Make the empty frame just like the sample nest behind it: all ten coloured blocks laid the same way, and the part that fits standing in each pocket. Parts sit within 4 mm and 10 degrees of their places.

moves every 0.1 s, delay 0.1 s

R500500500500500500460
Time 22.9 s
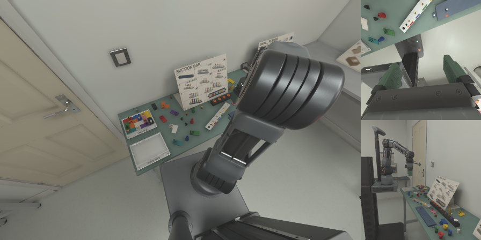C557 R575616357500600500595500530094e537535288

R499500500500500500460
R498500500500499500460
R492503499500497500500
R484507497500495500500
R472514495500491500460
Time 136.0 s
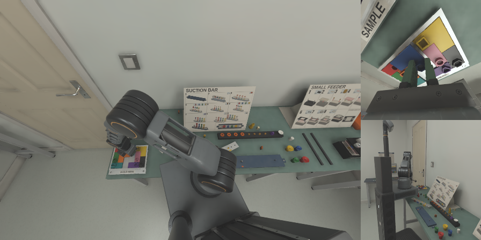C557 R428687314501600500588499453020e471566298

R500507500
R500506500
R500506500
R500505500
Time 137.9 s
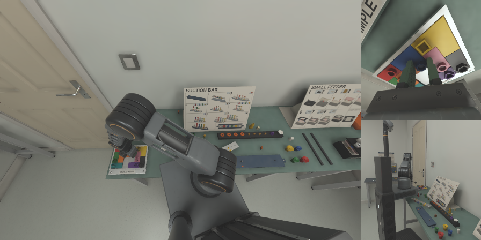C557 R428691314501600500588499453028e469569299

R503488501
R507487502500501500500
R515490506500502500500
R524495510500504500500
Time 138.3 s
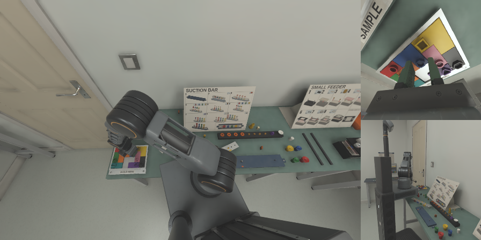C557 R429687315501600500588499452036e472565298

R535499516500505500500
R544500519500506500500
R551500522500507500500
R553500523500508500500
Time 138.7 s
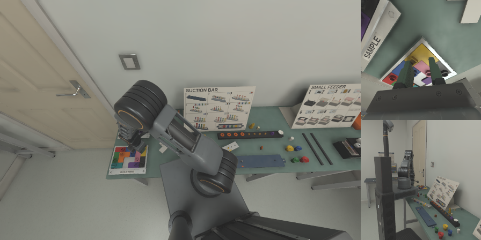C557 R443686321500600500584499446036e478561303

R551500522500507500500
R546500519501506500500
R536500515501505500500
R525500511500503499500
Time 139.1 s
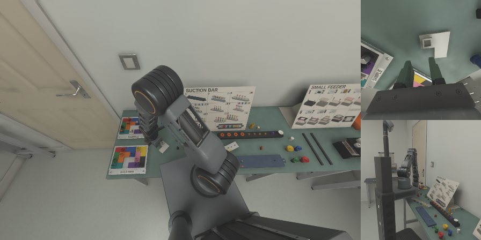C557 R464686329499600500578500438036e488556310

R515500507500502499500
R507500504
hold
hold
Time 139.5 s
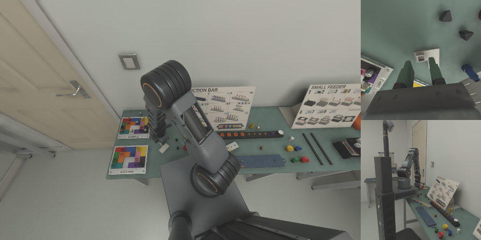C557 R471686333500600500576500435036e491555313

R500500500
hold
hold
R500503500
R500506500500501500500
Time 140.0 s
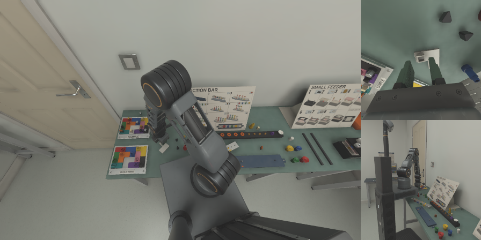C557 R471686333500600500576500435036e491555314

R500510500
R500512500
R500513499
R500512500
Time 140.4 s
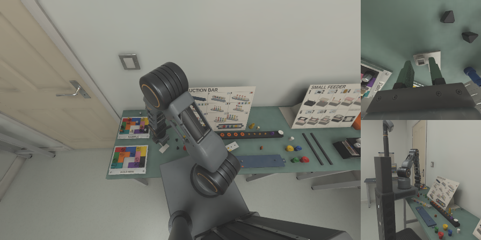C557 R471689333500600500576500435036e489558315

R500510500
R500506500
R500502500
hold
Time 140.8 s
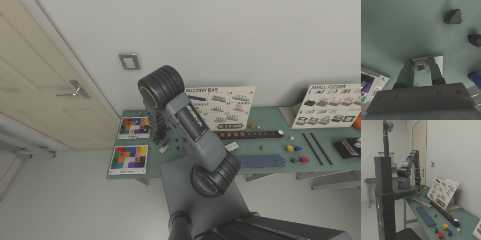C557 R471694333500600500576500434036e487562317

R501500500500500500464
hold
R500500500
hold
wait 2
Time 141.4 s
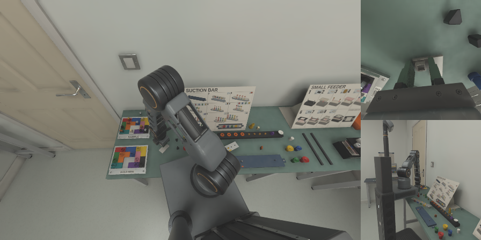C557 R471694333500600500576500434029e487562317

hold
hold
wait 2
R500497500
R499492499500498500500
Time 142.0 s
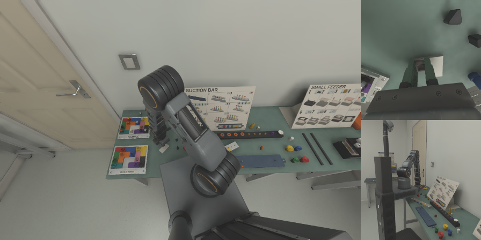C557 R471694333500600500576500435019e487562317

R496485497500494500500
R491480494500489500500
R485480490500481500500
R479485485500472500500
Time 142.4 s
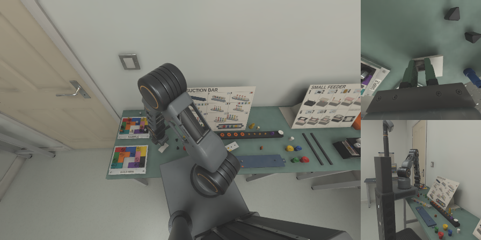C557 R470688331500600500581500441019e489557314

R473492481500464500500
R469497479500459500500
R466500477499456500500
R465500476499455500500
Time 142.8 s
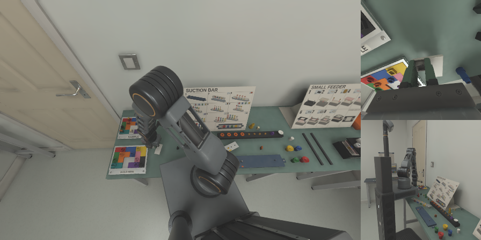C557 R459684324500600501599500486019e485555306

R465500476500455500500
R465500476500455500500
R465500476499455500500
R465499476499454501500
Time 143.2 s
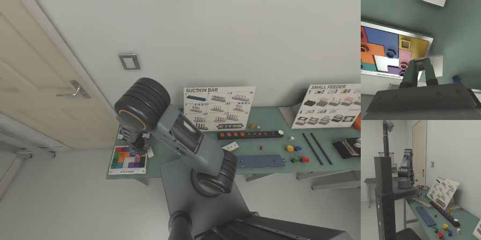C557 R444684314501600500586499550019e478558299

R466500477499455501500
R467500477500457500500
R471502480500461500500
R475503483500466500500
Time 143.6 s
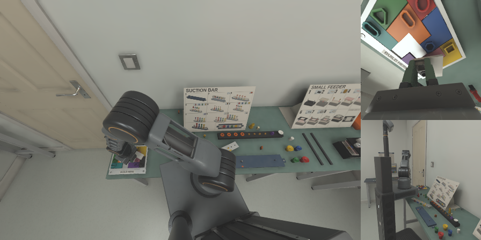C557 R430684304501600500538500593019e472562292

R481504487499475500500
R487503491499483500500
R493502495500491501500
R497502498500496501500
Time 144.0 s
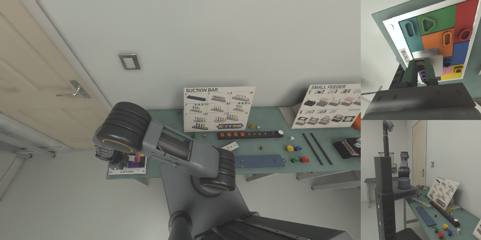C557 R421686298501600499500501600019e469566289

R500501500
hold
hold
hold
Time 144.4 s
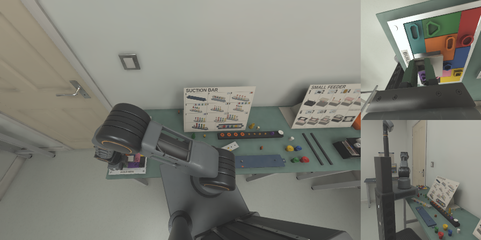C557 R420686298500600499496501600019e468566288

hold
R500503500
R500506500
R500507500
R500506500
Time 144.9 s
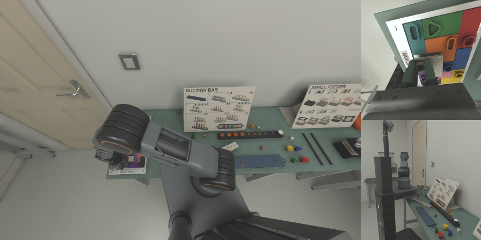C557 R421688298500600499496501600019e467567289

R501506500
R500506500
R500505501
R500504501
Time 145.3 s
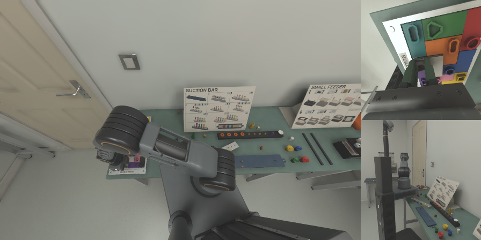C557 R421690298500600499496501600019e466569289

R500503500
hold
R500501500
hold
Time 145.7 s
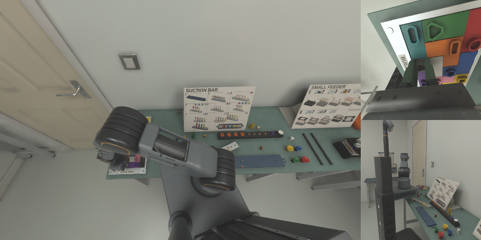C557 R421692298500600499496501600019e466570289

hold
R500500500499500500500
hold
hold
R500500500500500500510
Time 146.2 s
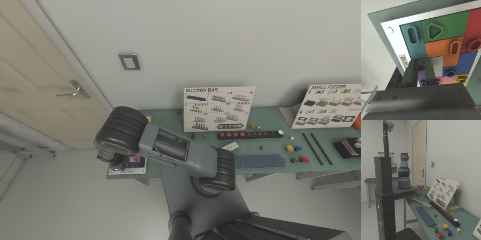C557 R420692298500600499496501600019e466570289

R500499500500500500508
hold
hold
hold
